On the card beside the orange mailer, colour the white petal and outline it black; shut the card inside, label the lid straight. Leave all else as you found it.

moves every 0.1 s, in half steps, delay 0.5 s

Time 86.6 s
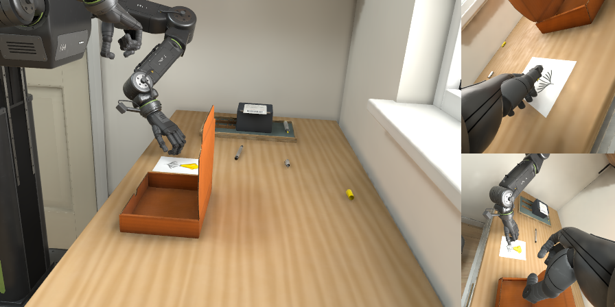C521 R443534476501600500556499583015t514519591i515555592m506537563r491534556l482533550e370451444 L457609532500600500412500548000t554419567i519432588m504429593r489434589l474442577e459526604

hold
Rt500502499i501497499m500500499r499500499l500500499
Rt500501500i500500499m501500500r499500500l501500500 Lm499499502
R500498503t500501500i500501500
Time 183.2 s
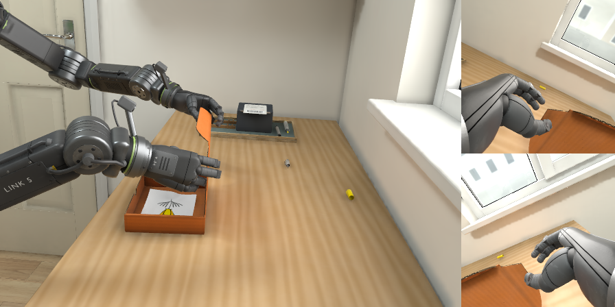C521 R492570422544543579587500452025t513521604i520558605m505558605r492533555l482532549e382577387 L491570491547543423414500448022t513478604i520443605m505443605r492466555l482467550e386556552

R498498506t500501500i500499500m500499500r500500499l500501500e502500504 Lt500500501i500502500m500501500r500500501l501500500
Rt501507498i500496499m500496499r500500499l500500499e501500501 Lt500497500i500502500m500503499r500501500
Rt500497502i500500501m500499501r500500501l500500501 Lt500492497i499504499m500505498r500500498l500500498
Rt500501501i500497501m500496501 Lt500497500i500503500m500504500r500500501l500500501
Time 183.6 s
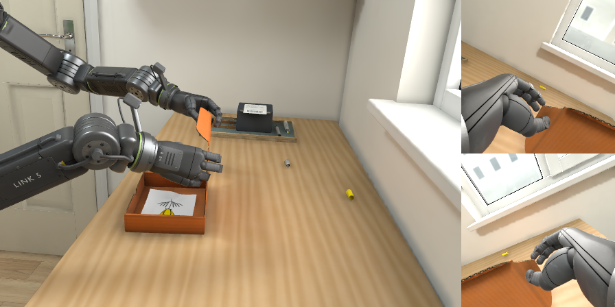C521 R493570427543543580588500453017t513525604i520554605m505554605r492534556l482532550e383577388 L491570488547542423415500448017t513475604i520444605m505446605r492466555l482467550e387558550

Rt499501502i500497501m500496501 Li500503501r500500501l500500501
Rt500504500i500495500m500495500 Lm500502502
Rt500505500i500494500m500494500 Lt500499501i500504500m500504501
Rt500506500i500494500m500494500 Lt500497501i500506500m500505500
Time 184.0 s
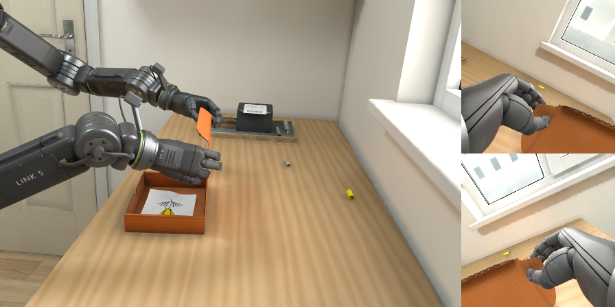C521 R493570428543543580588500453011t513529603i520552605m505552604r492534555l482533549e383577388 L491570487548542423415500448013t513473604i520446605m505448605r492466555l483467550e387558549

Rt500501500i500494500m500499500 Lt500496501m500506500
Rt501508497i499497498m499496497r500500499l500500499 Lt499500500i500505500m500501499
Rt502516493i498494496m499492495r500500497l500500498 Lt500495498i500502499m500503498
Rt503522490i498493495m499490494l501500498 Lt501486495i499505498m499507496r500500498l500500498
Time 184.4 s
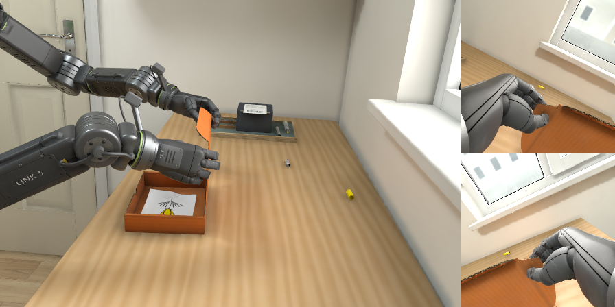C521 R493570428543543580588500453006t513530605i520549606m506547606r492534556l482533550e383577388 L491570487547542423415500448007t513470604i520449606m505452605r492466556l482467550e387558549

Rl501500498 Lt502479491i498507496m499510495
Rt502519492i498493497m499489494r500500498l501500498 Lt502479491i498508496m499511494r500500497l501500498
Rt502518492r500500498 Lm499512494l501500498
Rr500500498l500500498 Lr500500498
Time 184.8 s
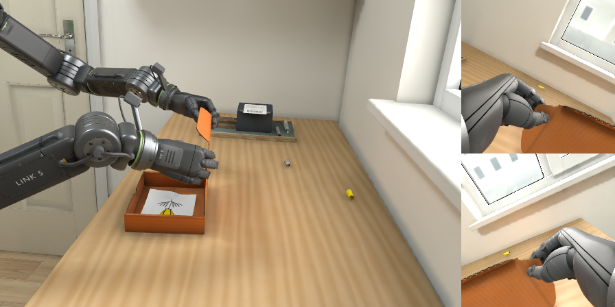C521 R492570428543543580588500453000t513532605i520543605m505545606r492534555l482533550e383577388 L491570487547542423415500448002t513469605i520455606m505454606r492466556l482467550e387558549

Lr500500498l500500498
Rm497489494r500500498l500500498 Lr500500498l500500498
hold
Lr500500498l500500498
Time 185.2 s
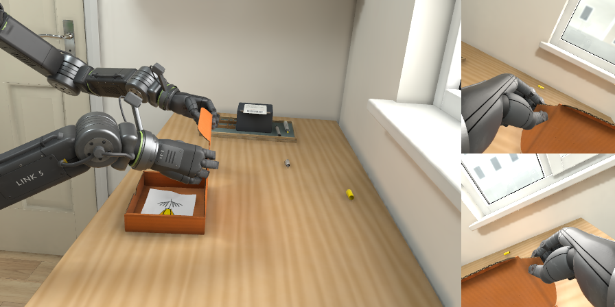C521 R493570429543543580588500453000t513534604i519544604m507545605r492534552l483533547e383577388 L491570486547542423415500448000t512466604i519457604m505455606r492466553l482467548e388558549

R497500497500502500500r500501498l500501498 L496500502500498500500
R493500499500512500500e492506509 L493500499500488500500
R489500501500524500500e484512521 L489500498499478501500m503512493r500499498l500499499
R485498502500530500500e479516530 L484500497499470501500
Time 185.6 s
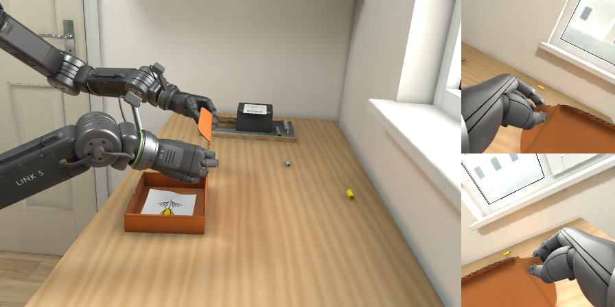C521 R492570429543543580588500453000t513534604i518544604m506545605r492533550l482533545e383577388 L491570486547542423415500448000t512466604i519457604m501456605r492467551l482467546e388558549

R485498505500532500500i500493497m499488493r500501499l500501499e480516538 L484500494500468500500
R485498508500532500500e481514542 L485498492500466500500m499511494r500499499l500499499
R485500511501534499500e484510545 L488498489500466500500
R485498514501534499500e487508545 L489496485499466499500
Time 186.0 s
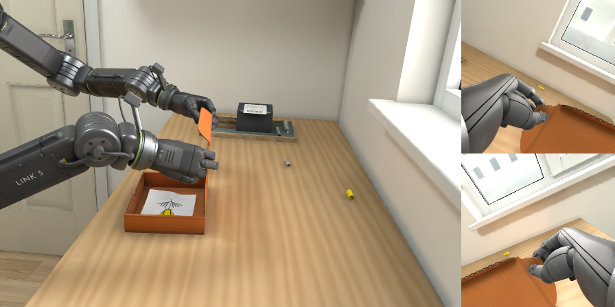C521 R492570429546543578586500449000t512534604i518544604m505545605r492534548l482534543e382578390 L491570486550542425417501445000t512466604i519457604m501456606r492467549l482467544e386561547

R488498516500532500500e493504544 L489498482499466499500
R488498519500532500500e497502543 L489498479499468499500t502483492m496512493r499499500
R491498522500532500500t503516493m498486492r499501500e501500541 L490498478500468500500
R492498525501532499500e507496538 L493498475500468500500t504485494i498510496m498515492
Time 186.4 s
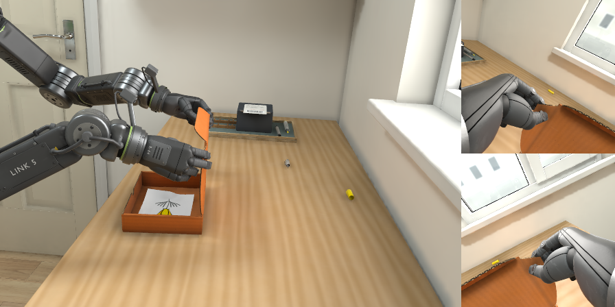C521 R490570429560543567574500433000t512535604i520544604m506546605r492535547l482535542e378580397 L488570486564543436429500429000t512466604i519457604m507455606r492465547l482465543e384568539

R493498526501532499500e512494535 L494500473500468500500m503517490
R495500527500532500500t503513495i497491497m496484491e517490532 L497500470500468500500t506487495i498512495
R496498529500530500500e522488530 L497498470499470499500t503487495i497514494m497515492
R499496523501520499500t503511495i496488495e518488522 L496498475499480499500
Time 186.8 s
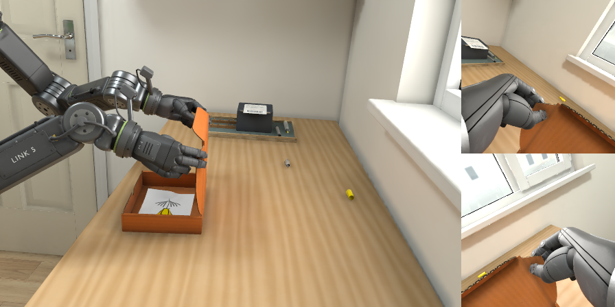C521 R489570430573543553559500419000t512537603i521545605m506547606r492535547l482535542e377581403 L487570485576542450445500416000t510463603i519455605m502453606r492465547l482465543e384573529

Rt502512494i497486494m497485492 Lt501483492i496511495m497512494
Rt502515492i497487495m497487494
L499498486
L501498487500504500500i497514495
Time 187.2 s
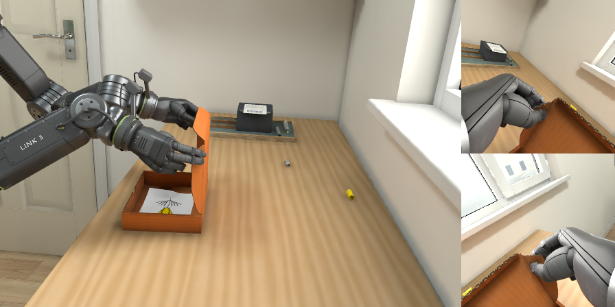C521 R488570432583543536541500409000t513538603i521548606m508547606r491536547l482535542e379580409 L487570483585543468464500407000t513464604i521453606m507454606r491464547l482465543e386574518

R496498510 L498498487
R482500511e496504489 L484500488
R464502511e489508477 L465502488
R453506511e482512476 L455506487
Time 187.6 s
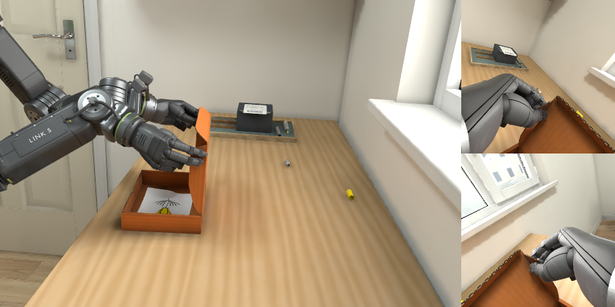C521 R488570433586542530534500406000t513537603i520548606m504547606r491536547l482535542e380579410 L486570482587542474472500404000t513463603i520451606m505452606r491464547l482465543e386574515

R454508510t502514493i498486494e475512483 L455508487e466520499
R457514510e470512492 L457514488e458524490
R458518511e466512494 L458518490t503485493m499515492e457524488
R455524511501498499500e461514492 L457524488500504497500
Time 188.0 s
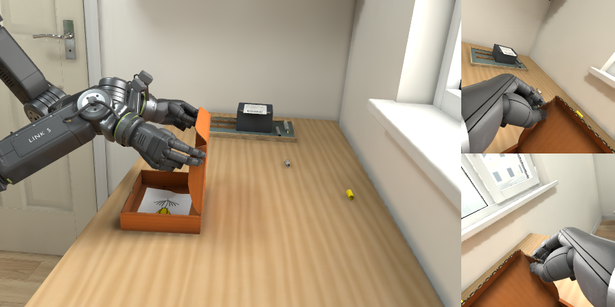C521 R486570433586542530534500406000t513538603i519549606m505548606r491536547l482535542e379580408 L485570481587542474472500404000t512463603i520451606m505452606r491464547l482465543e385575516

R455530511501498496500 L457528488500504494500i497515494e450522496
R455536511501498493500 L455532487499504492500e441524491
R457540510499496492500 L458536487499504492500e441522491
R462544509501496490500 L464540487501504490500
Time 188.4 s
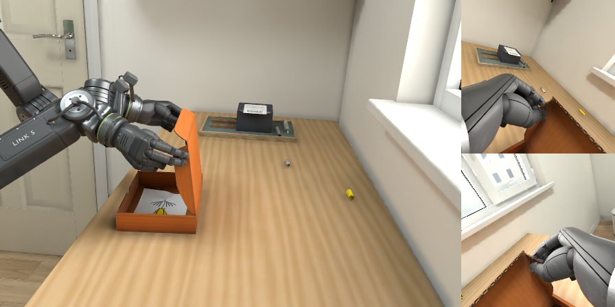C521 R478571433586541530534499406000t512538603i519549606m505548607r491536547l482535542e373583405 L477571481587542474471500404000t512462603i520451606m505452607r491464547l482465543e377579516

R468544509501496490500 L469542486501504490500
R472542510501496493500 L472540489499504492500
R475540510501496493500 L474538487499504492500
R478538510501498493500 L475536489499504492500
